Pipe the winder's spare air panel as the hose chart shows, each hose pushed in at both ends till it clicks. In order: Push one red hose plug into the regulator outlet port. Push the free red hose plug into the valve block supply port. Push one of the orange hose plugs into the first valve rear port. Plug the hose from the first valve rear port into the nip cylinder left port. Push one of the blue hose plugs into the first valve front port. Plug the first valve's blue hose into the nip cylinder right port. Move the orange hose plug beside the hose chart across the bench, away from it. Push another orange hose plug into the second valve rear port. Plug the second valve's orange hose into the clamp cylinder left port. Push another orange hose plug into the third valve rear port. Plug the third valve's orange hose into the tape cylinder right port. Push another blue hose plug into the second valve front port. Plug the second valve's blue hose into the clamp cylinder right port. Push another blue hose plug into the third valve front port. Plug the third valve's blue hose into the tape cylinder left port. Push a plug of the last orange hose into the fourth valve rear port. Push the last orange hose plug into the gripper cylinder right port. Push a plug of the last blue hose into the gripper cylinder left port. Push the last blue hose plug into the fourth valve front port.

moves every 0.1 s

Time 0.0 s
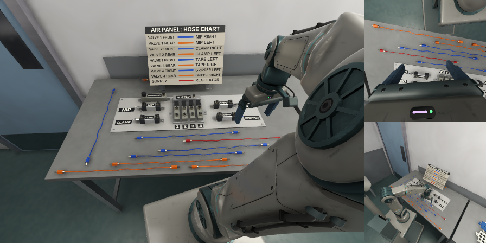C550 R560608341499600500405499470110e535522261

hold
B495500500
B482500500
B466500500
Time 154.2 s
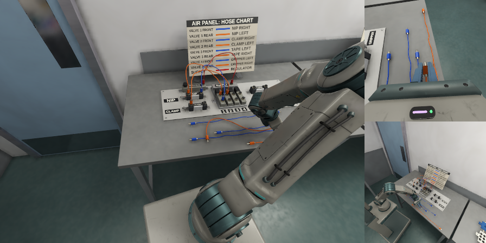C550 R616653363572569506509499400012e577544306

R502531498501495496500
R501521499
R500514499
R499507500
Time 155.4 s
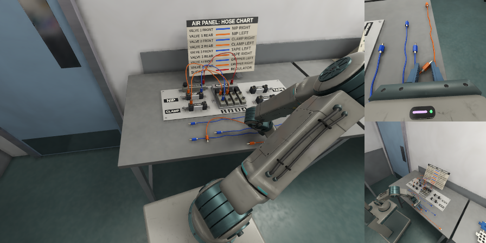C550 R617664363575566510513500401030e583551311

hold
hold
R500499499
hold
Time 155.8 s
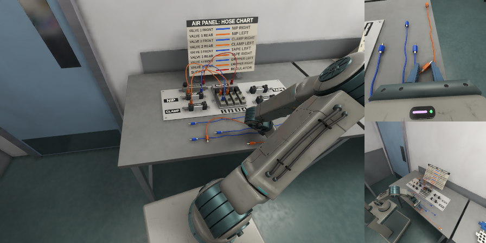C550 R617664362575566510513500401030e583551311

hold
hold
R497490500500500499500
R494480499
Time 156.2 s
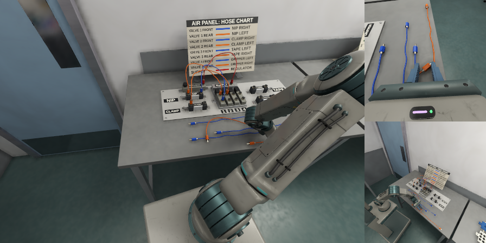C550 R616661362575565510514500401030e582550310

R493476499500500498500
R495480499
R497488500
hold
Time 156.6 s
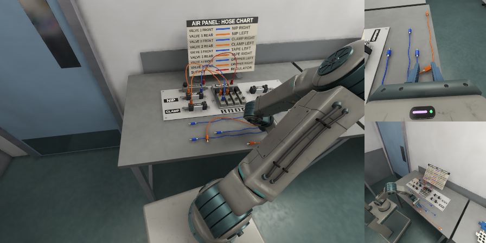C550 R614654362576564510514500401030e576544308

hold
hold
R502501499501510500494e505507507
R503503498501521500500
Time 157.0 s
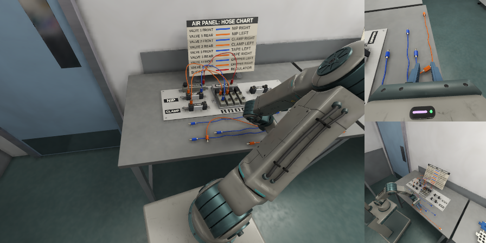C550 R614654362576564504505501400024e577545309

R503505499500526500500
R501504499499526499500
R501503498500527499500
R501503499500527500500e508521519
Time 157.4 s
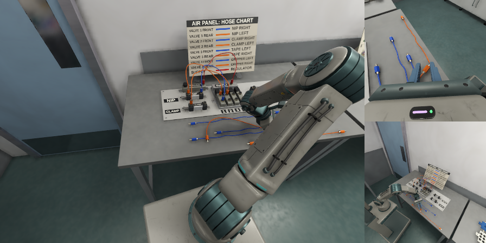C550 R615656361573564475468500405024e579551317

R501504499500526500500
R501503499500526500500
R501503499500526499500
R501504499500526499500
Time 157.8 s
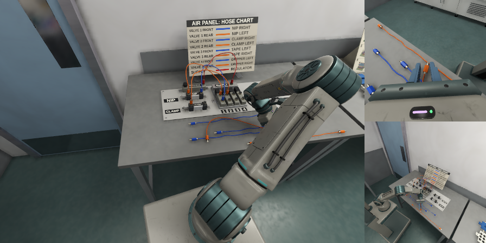C550 R615658361559564451436500423024e582560324

R501505499500526499500e510524513
R501506500500525500500
R501511500500516500500
R500515500
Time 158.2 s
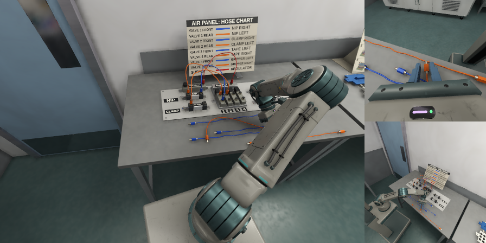C550 R615661361542564436417500445024e585569329

R499514499
R500510499
R500506500
R500503500500500500476
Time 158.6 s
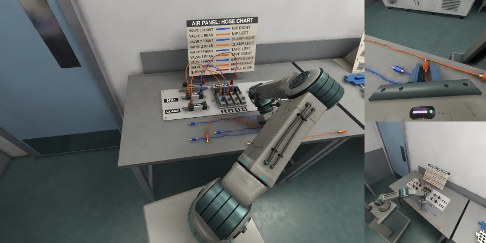C550 R615664361543564436417500445021e586571331

hold
hold
hold
hold
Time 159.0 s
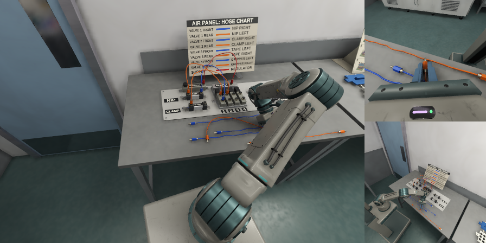C550 R615664361542564435417499445012e586571331

hold
R502488501502500501500
R502472502504501502500
R501454504508502505500e497469475
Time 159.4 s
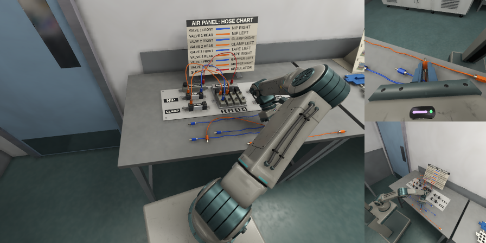C550 R615657361541567438416500445012e585568328

R500446506513504508500e498465468
R502442513518506511500e498465463
R503441521522508513500e498471466
R503447533526509514500e501482473
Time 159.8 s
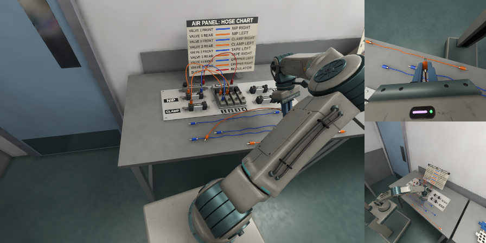C550 R616634368524586456412500453012e584554315

R501456542528509514500e504492481
R491471547529509514500e506497485
R477485547530509513500e505495483
R463500540531509512500e503489474
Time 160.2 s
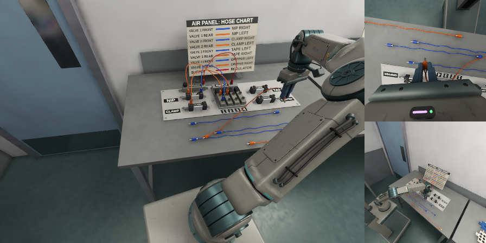C550 R610623386503600493407500464012e585552308

R452510531532509511500e500484466
R445518525532509510500e498483462
R442521523532509509500
R442523530532508508500
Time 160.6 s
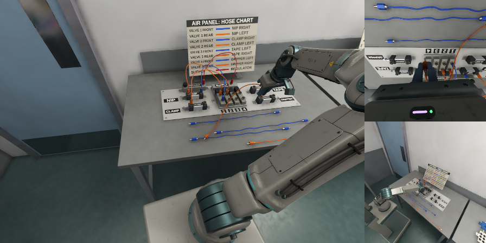C550 R589629397492593536403501477012e585545295

R445520538530507507500
R457515548525506506500
R472511554518505504500
R484512551510503502500
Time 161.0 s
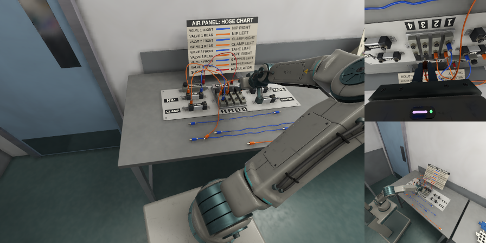C550 R575634414491578562401500485012e582545301

R490515542
R494518528501500500500
R497519518
R499514508
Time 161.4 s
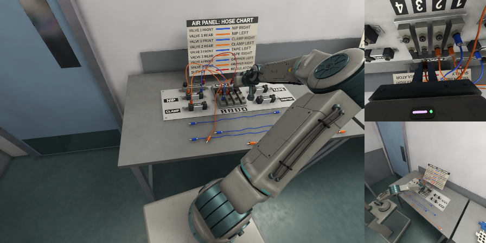C550 R573641428491575565401500486012e581551314

hold
R499501499
hold
hold
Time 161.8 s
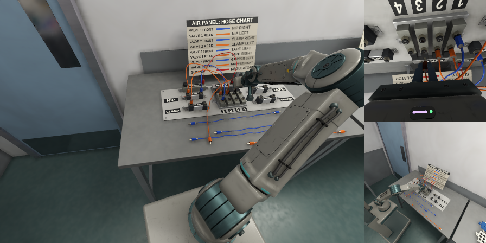C550 R572641428491575565401500486012e580551315

hold
hold
R500506500
R500511500
R500513500
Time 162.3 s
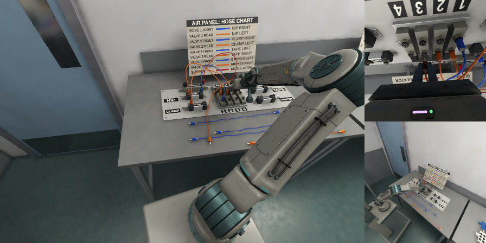C550 R573644428491576565401500486012e580552316

R500511500
R500511500
R500511500
R499512500
